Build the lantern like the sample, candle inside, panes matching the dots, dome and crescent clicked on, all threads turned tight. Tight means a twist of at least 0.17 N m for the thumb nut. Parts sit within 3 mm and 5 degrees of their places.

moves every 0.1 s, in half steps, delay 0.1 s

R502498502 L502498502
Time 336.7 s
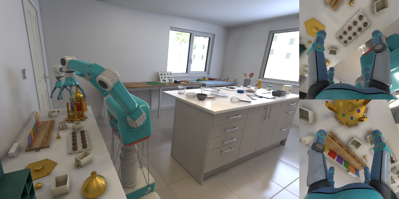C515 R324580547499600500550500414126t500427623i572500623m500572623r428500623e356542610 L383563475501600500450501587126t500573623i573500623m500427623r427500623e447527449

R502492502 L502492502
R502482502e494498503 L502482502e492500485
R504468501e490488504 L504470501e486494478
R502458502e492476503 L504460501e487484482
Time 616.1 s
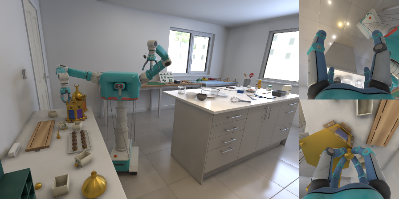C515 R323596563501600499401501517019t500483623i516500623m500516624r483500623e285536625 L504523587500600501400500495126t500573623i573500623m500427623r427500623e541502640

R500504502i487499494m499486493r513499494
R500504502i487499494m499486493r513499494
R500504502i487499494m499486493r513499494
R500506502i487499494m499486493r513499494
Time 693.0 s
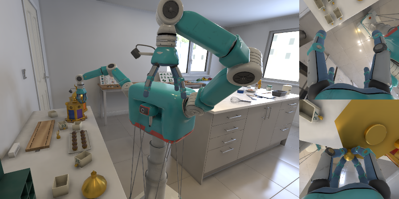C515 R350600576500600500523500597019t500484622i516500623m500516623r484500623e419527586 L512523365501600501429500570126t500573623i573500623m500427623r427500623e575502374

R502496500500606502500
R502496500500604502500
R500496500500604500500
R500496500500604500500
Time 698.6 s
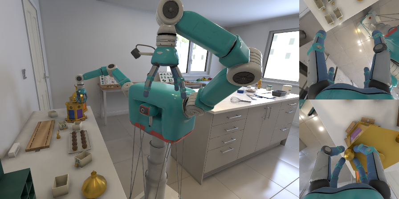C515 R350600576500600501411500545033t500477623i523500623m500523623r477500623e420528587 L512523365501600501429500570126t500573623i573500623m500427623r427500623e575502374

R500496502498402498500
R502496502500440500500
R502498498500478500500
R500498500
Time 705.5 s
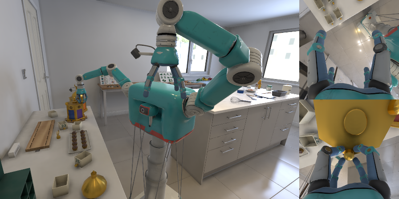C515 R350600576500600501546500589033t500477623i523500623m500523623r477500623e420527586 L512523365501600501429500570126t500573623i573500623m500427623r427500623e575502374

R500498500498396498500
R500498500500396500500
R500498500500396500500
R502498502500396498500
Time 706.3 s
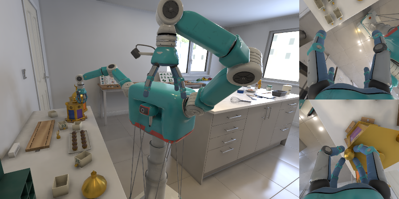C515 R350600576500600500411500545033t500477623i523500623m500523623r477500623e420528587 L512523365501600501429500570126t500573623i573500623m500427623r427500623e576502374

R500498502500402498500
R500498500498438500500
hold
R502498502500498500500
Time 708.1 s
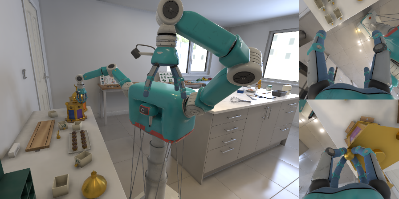C515 R350600576500600500439500579019t500484623i517500623m500516622r484500623e419527586 L512523365501600501429500570126t500573623i573500623m500427623r427500623e576502373

R500496500500604502500e502502502
R500496500500604502500m500486493
R500496500500604500500
R500496500500604500500t500511495i483500491m500485492r517500491
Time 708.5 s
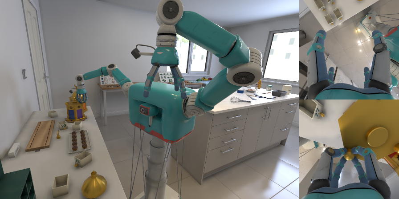C515 R350600576500600500514500599019t500484623i516500623m500516622r484500623e420527586 L512523365501600501429500570126t500573623i573500623m500427623r427500623e575502374

R500496500502606502500t500512494i482500490m500484491r518500490
R500496502502606502500
R500496502500604502500t500513493i480500489m500481490r520500489
R500496502500604502500
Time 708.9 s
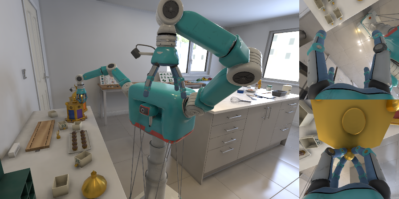C515 R350600576500600500580500559019t500484623i516500623m500516622r484500623e419526586 L512523365501600501429500570126t500573623i573500623m500427623r427500623e575502374

R500496502500604500500t500512494i482500490m500484491r518500490e500502502
R500496502500604500500t500510495i484500492m500486493r515500492
R500498500500604502500
R500496500502606502500t500511495i483500491m500484492r517500491
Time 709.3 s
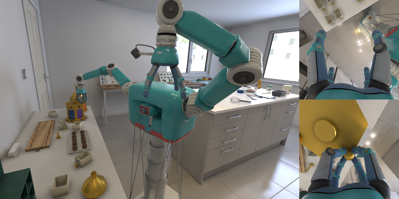C515 R350600576500600500599500485019t500484623i516500623m500517622r484500623e419526586 L512523365501600501429500570126t500573623i573500623m500427623r427500623e576502374

R500496500500606500500t500512494i482500490m500483491r518500490
R500498500500604500500
R500496500500604502500i481500490m500482491r518500490
R500496500500604502500
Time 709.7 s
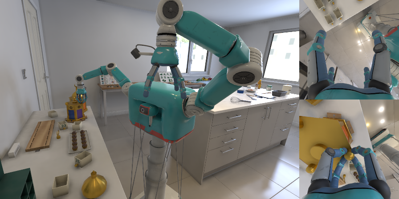C515 R350600576500600500559500419019t500484623i517500623m500516622r484500623e419525585 L512523365501600501429500570126t500573623i573500623m500427623r427500623e576502374

R500498500500604500500t500513493i480500489m500481490r519500489e500502500
R500498500500604500500
R500496500500606500500t500514492i478500487m500480488r521500488
R500496500500606500500t500515492
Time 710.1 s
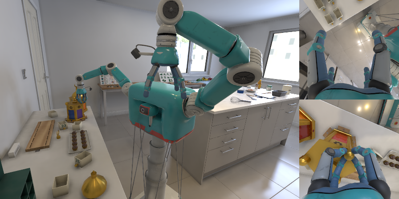C515 R350600576500600500484500401019t500484623i516500623m500516622r484500622e419525584 L512523365501600501429500570126t500573623i573500623m500427623r427500623e576502374

R500498500500604502500
R500496500500604502500
R500496500500598500500
R500498500500560500500
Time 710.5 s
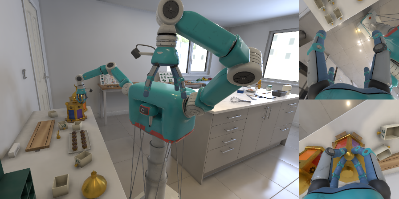C515 R350600576500600500418500442018t500484623i516500623m500516622r484500622e419523583 L512523365501600501429500570126t500573623i573500623m500427623r427500623e576502374

hold
R500496500500504500500
hold
hold
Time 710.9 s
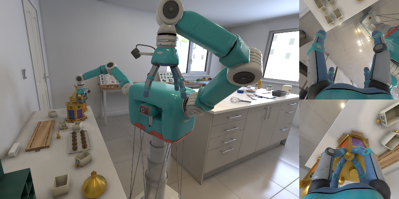C515 R350600576500600500409500458018t500484623i516500623m500516622r484500622e418523583 L512523365501600501429500570126t500573623i573500623m500427623r427500623e576502374

R500496500500498500500t500512494i483499491m500485492r516499491
R500496500500494500500t500504499i494500498m500495498r506500498
R500496500500488502500t500499500i501500500m500501500r499500500
R500498500500482502500t500498500i502500500m500502500r498500500
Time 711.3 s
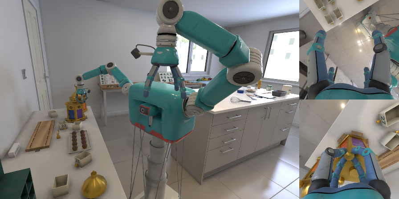C515 R350600576500600500411500455020t500483623i517500623m500517622r484500623e419523583 L512523365501600501429500570126t500573623i573500623m500427623r427500623e575502374

R500498500500466500500t500497499i503500499m500503499r497500499e501508506
R502498500500448498500t500496500i504500500m500504500r496500500
R502498502500426498500t500497500i503500500m500503500r497500500
R502498502500408500500t500498500i503500500r497500500
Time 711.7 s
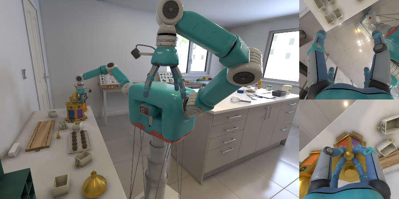C515 R350600576500600500429500429027t500479623i521500623m500520622r480500623e419524584 L512523365501600501429500570126t500573623i573500623m500427623r427500623e575502374

R500498500500398500500m500502501r498500500
R500498502500396498500t500499500
R500498502500396498500m500502501
R502498500500394500500r499500500
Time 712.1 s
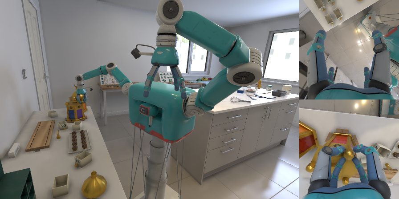C515 R350600576500600500498500400031t500477623i523500623m500522623r478500623e419525585 L512523365501600501429500570126t500573623i573500623m500427623r427500623e575502374

R502498500500394500500
R502498502500396498500
R500498502500396498500
R500498500500396500500
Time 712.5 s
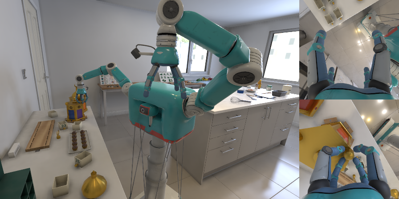C515 R350600576500600500570500429032t500477623i523500623m500523623r477500623e419525585 L512523365501600501429500570126t500573623i573500623m500427623r427500623e575502374

R500496500498396500500e503506506
R502496502500396498500
R500498500500396498500
R500498500500396500500
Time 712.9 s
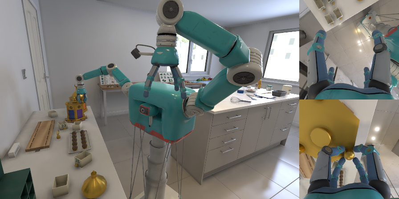C515 R350600576500600500599500490032t500477623i523500623m500523623r477500623e419526586 L512523365501600501429500570126t500573623i573500623m500427623r427500623e575502374

R500498500498396500500
R502496502500396500500
R502498502500396498500
R500498502500394498500
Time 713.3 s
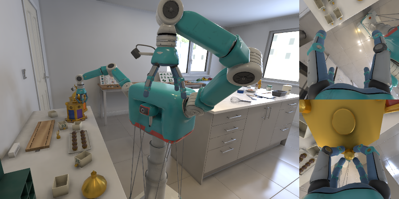C515 R350600576500600500577500564032t500477623i523500623m500523623r477500623e419526586 L512523365501600501429500570126t500573623i573500623m500427623r427500623e575502374

R500498500500394500500e501508506
R500496500500396500500
R502496500498396498500
R502498502500396498500
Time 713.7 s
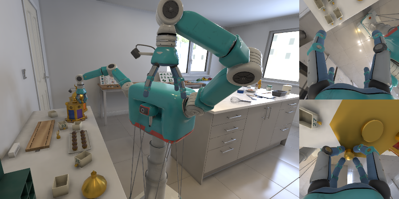C515 R350600576500600500499500600032t500477623i523500623m500523623r477500623e420527587 L512523365501600501429500570126t500573623i573500623m500427623r427500623e575502374

R500498500500396500500
R500498500500396500500
R500498502500396498500
R500498502500396498500
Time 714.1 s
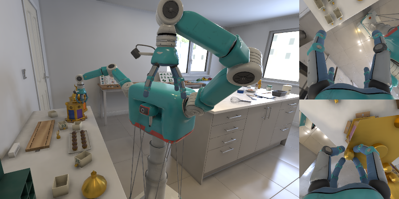C515 R350600576500600500428499569032t500477623i523500623m500523623r477500623e420527587 L512523365501600501429500570126t500573623i573500623m500427623r427500623e575502374

R500498500498396498500
R502498500498402498500
R502498502500440500500
R500496502500478500500
